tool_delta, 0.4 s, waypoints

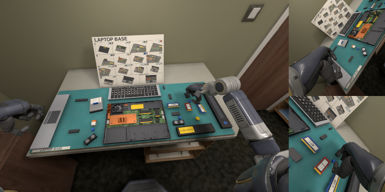R 264 543 443, 0 100 0, -36 0 93, 9, tips 17 30 106, 18 64 108, 6 43 74, -10 40 66, -22 39 59. L -384 389 205, 0 100 0, -34 0 -94, 13, tips 18 -27 107, 18 -67 108, 6 -44 74, -10 -40 66, -21 -39 60. Base. Camera 1430, 0 76 65, 100 0 0

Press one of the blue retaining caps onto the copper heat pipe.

R500500521500500500501t500500500i500500500m500500500r500500500l500500500 L500500500500500500501m500500500l500500500
